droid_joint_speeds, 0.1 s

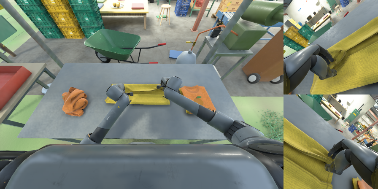R joints 19 43 -47 104 9 -60 60, 572 -173 32, 4 0 -100, 100 -1 4, 28, tips 17 24 123, 26 69 125, 6 69 125, -15 69 121. L joints -2 15 -32 111 -15 -71 44, 506 144 37, 3 1 -100, -99 -13 -3, 28, tips 17 -24 124, 26 -69 125, 6 -69 125, -15 -69 121. Torso joints 709. Base. Head 0 58. Camera 119 0 649, 53 0 -85, 0 -100 0

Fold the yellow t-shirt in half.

[-0.19, 0.10, 0.02, 0.26, -0.08, -0.08, 0.06, 0.71, 0.000, 0.000, 0.000, 0.000, 0.000, 0.000, 0.000, 0.000, 0.000, 0.000, 0.000, 0.000, -0.15, 0.09, -0.07, 0.20, 0.00, -0.06, 0.04, 0.71, 0.000, 0.000, 0.000, 0.000, 0.000, 0.000, 0.000, 0.000, 0.000, 0.000, 0.000, 0.000, 0.002, 0.000, 0.000, 0.00, 0.00, 0.00]
